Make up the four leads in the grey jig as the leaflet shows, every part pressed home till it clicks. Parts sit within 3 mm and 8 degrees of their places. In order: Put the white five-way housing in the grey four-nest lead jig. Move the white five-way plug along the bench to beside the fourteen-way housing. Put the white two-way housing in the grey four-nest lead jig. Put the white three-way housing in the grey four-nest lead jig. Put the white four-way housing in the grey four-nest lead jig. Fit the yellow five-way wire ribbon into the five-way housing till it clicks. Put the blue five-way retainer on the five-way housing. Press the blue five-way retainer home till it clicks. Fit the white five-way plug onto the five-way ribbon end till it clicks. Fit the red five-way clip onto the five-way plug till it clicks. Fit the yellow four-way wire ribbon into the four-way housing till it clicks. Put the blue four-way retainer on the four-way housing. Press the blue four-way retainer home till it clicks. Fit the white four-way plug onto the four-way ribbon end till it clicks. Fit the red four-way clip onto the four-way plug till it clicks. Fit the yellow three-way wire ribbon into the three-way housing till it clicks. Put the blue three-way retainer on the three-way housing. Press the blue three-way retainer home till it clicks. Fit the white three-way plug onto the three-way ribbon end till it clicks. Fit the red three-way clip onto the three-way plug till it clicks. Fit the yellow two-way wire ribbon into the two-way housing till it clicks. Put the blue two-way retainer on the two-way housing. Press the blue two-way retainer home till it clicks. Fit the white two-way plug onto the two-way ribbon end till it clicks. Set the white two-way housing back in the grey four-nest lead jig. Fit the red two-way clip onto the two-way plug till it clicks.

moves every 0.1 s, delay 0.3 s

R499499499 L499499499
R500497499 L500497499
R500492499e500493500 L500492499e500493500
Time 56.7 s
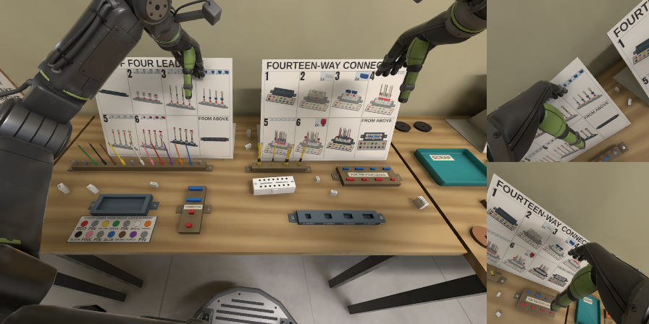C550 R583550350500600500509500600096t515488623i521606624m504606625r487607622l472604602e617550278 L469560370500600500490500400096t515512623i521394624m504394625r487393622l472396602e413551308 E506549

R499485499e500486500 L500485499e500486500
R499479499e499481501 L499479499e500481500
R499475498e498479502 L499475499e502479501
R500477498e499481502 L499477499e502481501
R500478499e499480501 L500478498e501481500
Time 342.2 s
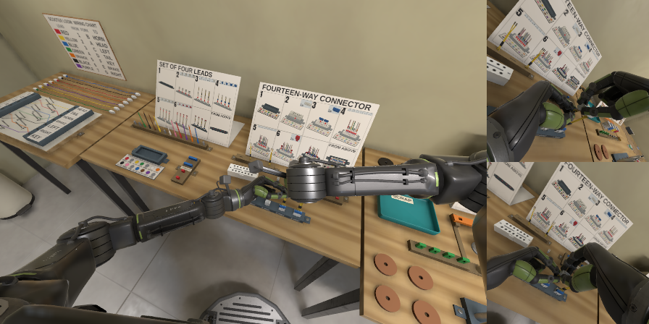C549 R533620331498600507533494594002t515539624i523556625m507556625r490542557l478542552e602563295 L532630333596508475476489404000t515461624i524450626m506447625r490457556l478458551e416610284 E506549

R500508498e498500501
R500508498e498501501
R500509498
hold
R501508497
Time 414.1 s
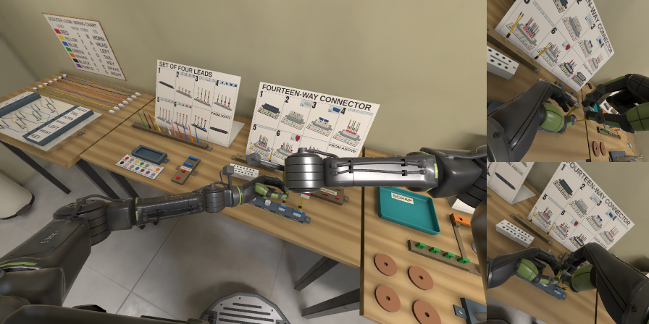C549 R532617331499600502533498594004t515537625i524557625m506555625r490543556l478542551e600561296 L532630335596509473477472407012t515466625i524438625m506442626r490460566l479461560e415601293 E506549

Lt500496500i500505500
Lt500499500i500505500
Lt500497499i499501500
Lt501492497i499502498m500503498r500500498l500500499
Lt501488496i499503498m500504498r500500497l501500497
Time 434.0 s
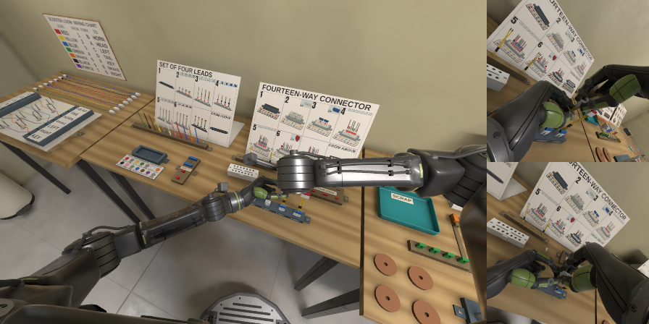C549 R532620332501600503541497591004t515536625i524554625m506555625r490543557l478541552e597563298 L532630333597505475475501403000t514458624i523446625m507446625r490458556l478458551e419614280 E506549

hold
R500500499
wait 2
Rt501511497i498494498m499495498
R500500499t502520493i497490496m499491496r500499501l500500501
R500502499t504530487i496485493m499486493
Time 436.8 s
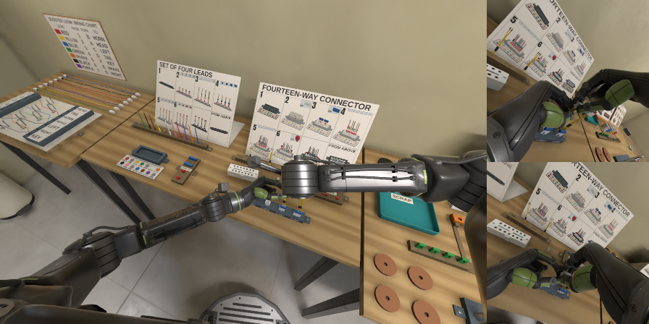C549 R533622332497600504541498591002t514538624i522554625m504555625r490543556l478542551e600564296 L532630333597505475475501403000t514458624i523446625m506446625r490457556l478458551e419614280 E506549

Rt504529487m498486492
Rt503527489i498487494m497487493
Rt502522491i499489495m498489494
Rt502519493i499490496m500492496
Rt502517494i499491497m501493497
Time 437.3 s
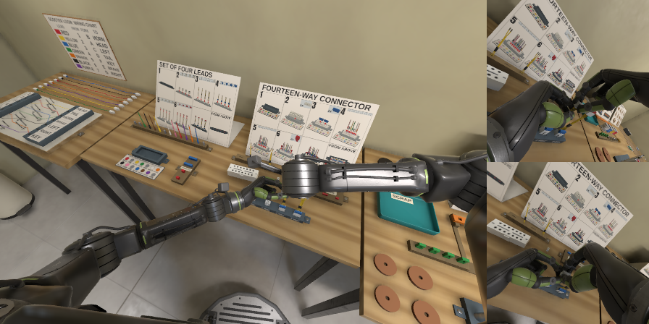C549 R533622332497600504541498591002t514538624i522554625m507555625r490543556l478542551e600564296 L532630333597505475475501403000t515458624i523446625m506447625r490457556l478458551e419614280 E506549

Rt502516495i499492498
Rt501514495i499492497
Ri498493497
Rt501512496i498494498m499494497 Lt503488496i499504498m499506497
R499499499t501510497i498495498 Lt503491497i500503499m500505498
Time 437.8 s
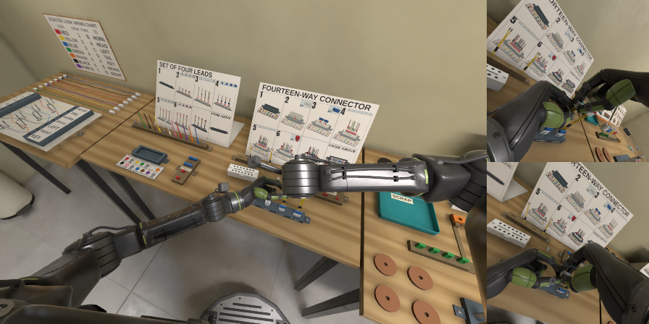C549 R533622332497600504541498591003t514537625i524555626m506556626r490543556l478542551e600564296 L532630333597505475475501403000t515458624i523446625m506447625r490457556l478458551e419614280 E506549

R498499499500500499500t501508498i499496499m500495498 L499498499499500499500t503492498i500502499m500504498
R498499499499500499500m500496498l501500500 Lt502493498
Rt501507498r500500501l501500501 L499499498t502494499i499502500m500503499l501501501
Li500501500r500501501
Rt501507498r500499502l501499502 Lr500501502l501501502
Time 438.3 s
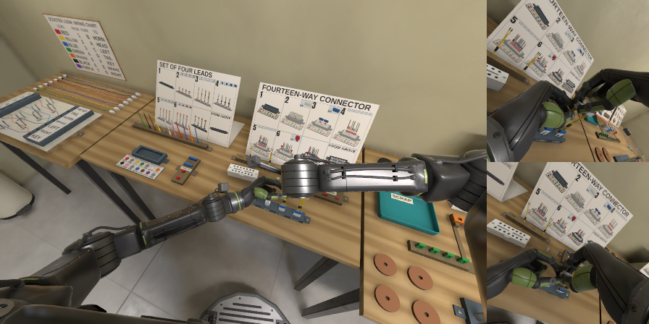C549 R532622332498600504541498591004t514536625i524555626m506556626r490543556l478542551e599564297 L532630333597505475475501403000t515459624i524446625m506446625r490457556l478458551e419615280 E506549

Ri499497499 Lt501495498
Rm500497499r500499502 Lr500500502
Rt501505499i500498499r500500501 Lt501496499m499502499r500500501
Rt500502500i500499500m500499500r500500499 Lt500499500i500501500m500501500r500500499
Rt500499500i500501500m500501500 Lt500501500i500499500m500499500r500500499
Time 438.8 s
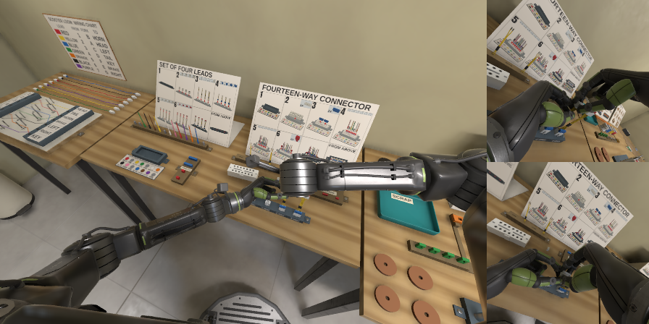C549 R532622332498600503541498591004t514536625i524554626m506556625r490542558l479541553e599564297 L531630333597504475475500403000t515459625i524446625m507446625r490458558l479459553e419615279 E506549

Rt500497500i500503500m500503500 Lt500503500i500496500m501497500
Rt500495500i500506500m500505500 Lt501505500i500494500m500495500
Rt501496499i500507499r500500502l500500502 Lt501507500i500492500m500494500r500501503l500501502
Rt501499499i500506499l500498503 Lt500505500i500493500m500497500r500503503l500501504
Rt501501499m500500499r500499506 Lm500499500r500503504
Ri500500501l501498503 Li500501501r500501503l501501504
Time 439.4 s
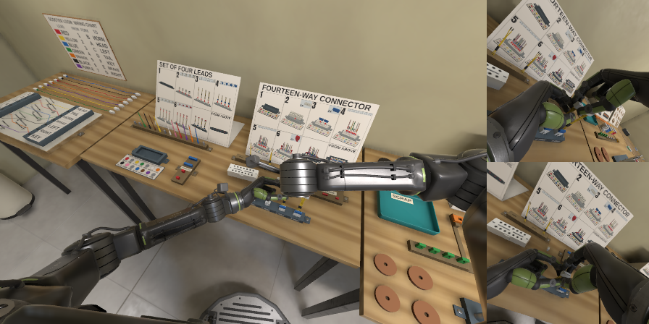C549 R532622332498600503541499591012t514532625i524559626m506560626r490542558l479541553e599564297 L532630333597504475475500403007t515463625i524441625m507442625r490458558l479459553e419615279 E506549

Rt500501500i500498500r500499505l500500502 Li500503501r500500502
Ri500498500r500500502l500500502 Li500504500r500500502l500500502
Ri500499500 Lr500500502l500500501
Rr500500501l500500501 Lt500499500
R500498500l500501501 Lr500499501
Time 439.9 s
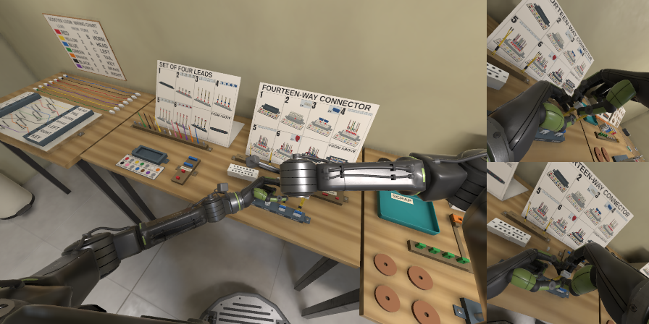C549 R532622332498600503541499591013t515532624i524561625m506560625r490540565l479538558e599564297 L532630333597504475475500403013t515467625i524439626m507440625r490461564l479461559e419615279 E506549

R500494500 Lr500499501
R500490499
R500489499500500499500
R500490499
R499493500
hold
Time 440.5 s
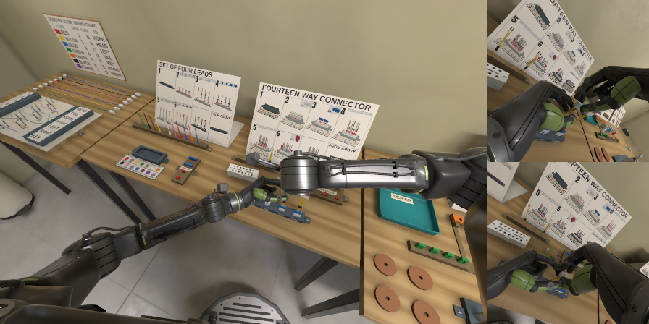C549 R532619332498600503541498591013t515532624i524561625m506560625r490540566l478539559e599563297 L532630333597504475475500403012t515466625i524440626m507440625r490460566l479461559e419615279 E506549

R500499499
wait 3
Rt500499501i500502501
Rt499490502i499513503m499495496
Rt499474502i497529502m499482476
Rt500463499i494536498m499485461
Rt501467497i495531496m501493461
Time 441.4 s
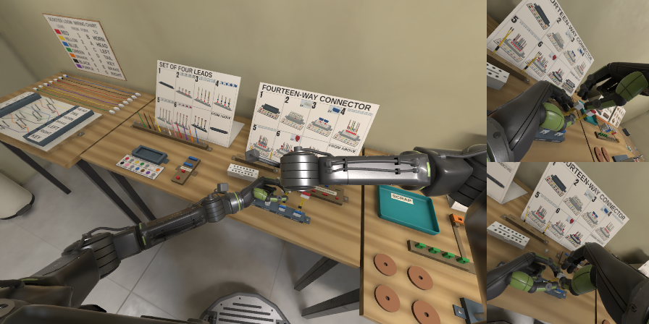C549 R532617332499600503541498591015t515531625i524562626m506560625r490540566l478539559e599562297 L532630333597504475475500403012t515466625i524440626m507440625r490460566l479461559e419615279 E506549

Rt501479496i494517496m501499478
Rm501498491
Rt500497499m500500495
Rm500501496
R506499500t500515502i500489502
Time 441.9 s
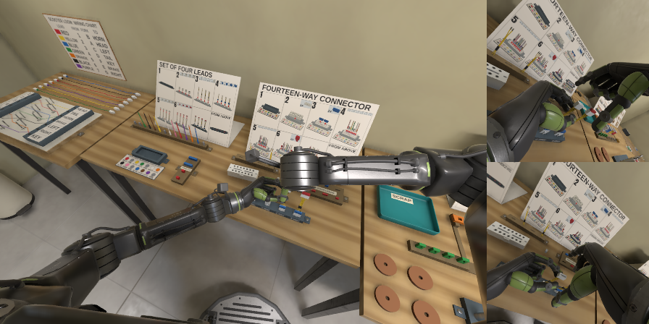C549 R532617332499600503541498591068t515491624i517604624m506544580r490540566l478539559e599562297 L532630333597504475475500403012t515466625i524440626m507440625r490460566l479461559e419615279 E506549

R516499502t500517500e515495491
R529502501t500514498i500487500e524495483
R540509496500499500500t500509492i500489492e533499473
R546515493t501511485i500489488e537502466
R546518494499498500500t501510486i501489484e534502464 L500499499
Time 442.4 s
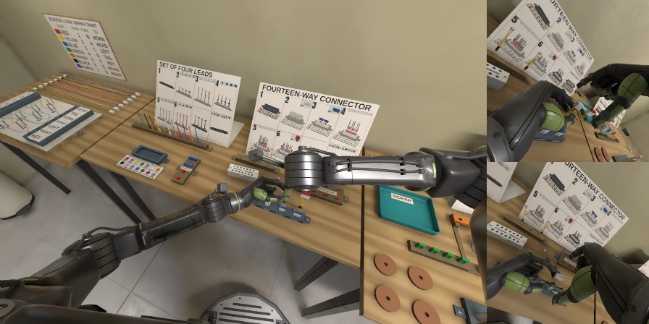C549 R537617333499600503541498591052t515503624i515595626m506544574r490540566l478539559e605561293 L532630333597504475475500403012t515466625i524440626m507440625r490460566l479461559e419615279 E506549

R544522499t501511490i501490489e527503467
R541524507500499499500t501516496i501490495
R536527514500498499500t501514498i501491499 L499499500499500500500
R530529522499498499500t501508499i501489500
R522531526499498499500i501495500
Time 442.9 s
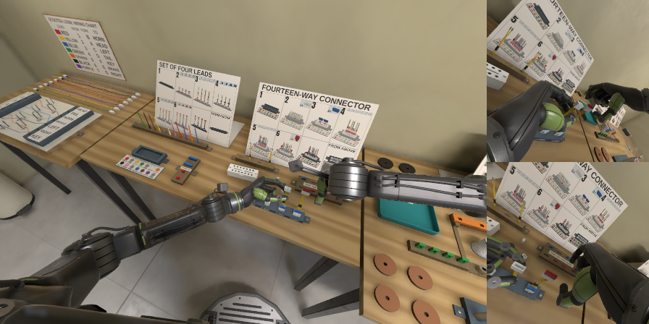C549 R561628333499600501539499592025t516519607i516575608m506544574r490540566l478539559e621562276 L531630333597505475475500403012t515466625i524440626m507440625r490460566l479461559e418615280 E506549

R512529526i501495500
R505526518501499500500t499494500i500498499e490510511
R501520508501499500500t500499499i501494498m500500498r500500498l501500499
R499512501t500501500i500499500m500500501r499500500l501500500
R498505499t501504499i501497499m500500499r500500499l500500499
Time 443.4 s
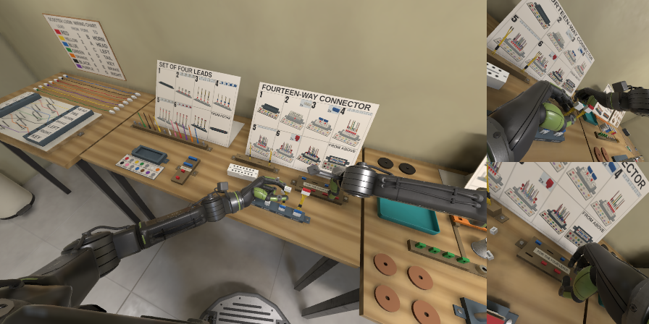C549 R573642344500600500536500593009t517530606i518565608m506544574r490540566l478539559e621566275 L531630333597504475475499403012t515466625i524440626m507440625r490460566l479461559e418614280 E506549

Rt500503501i499501501m500500501r500500501l500500501
Rt500502500i500498500r500500499
Rt500501501i499502501r500500501
Ri500501500
hold
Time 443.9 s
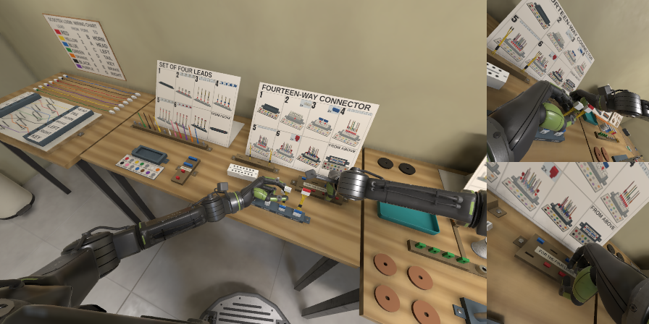C549 R574649347500600500535499594006t517531606i518561607m506544574r490540566l479539559e619569277 L531630333597504475475499403012t515466625i524440626m507440625r490460566l479461559e418614280 E506549

R498498499
hold
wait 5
R500503499
R500508499500500501500
R500511499
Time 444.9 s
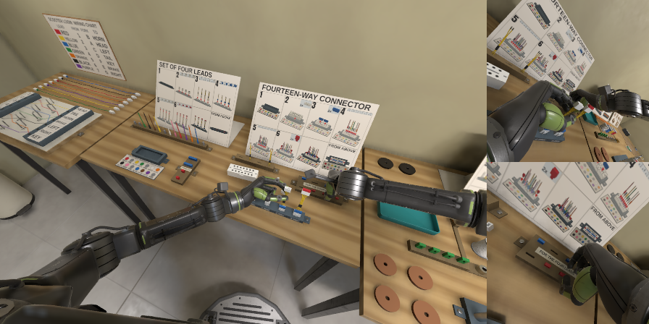C549 R573649347500600501535499594006t517532607i518562608m506544574r490540566l479539560e619569277 L531630333597504475475499403012t515466625i524440626m507440625r490460566l479461559e418614280 E506549

R499510499
R499506499
hold
hold
Ri499502501
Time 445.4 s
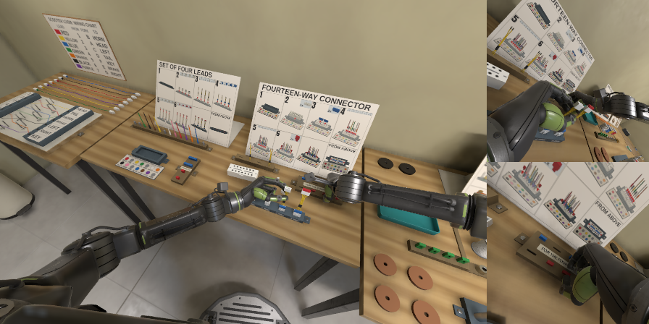C549 R573653347499600500535500594006t517532607i518562607m506544574r490540566l479539560e618571277 L531630333597504475475499403012t515466625i524440626m507440625r490460566l479461559e418614280 E506549

hold
hold
Rt500505500i500497501
Ri500496501
Ri501495500
Ri501495500
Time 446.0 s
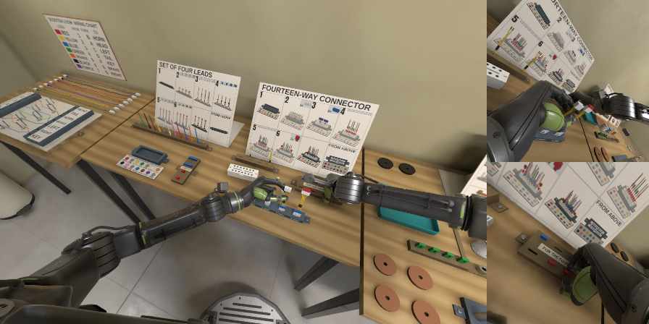C549 R573654347499600501535499594005t517532607i518561607m506544574r490540566l479539560e618572278 L531630333597504475475499403012t515466625i524440626m507440625r490460566l479461559e419614280 E506549

Rt500501500i501495500
Rt500497499i500498500
Rt500499498i500499499r500500499l500500499
Rt501502497i500498498m500500497r500500497l500500497
Rt500503499l501500497
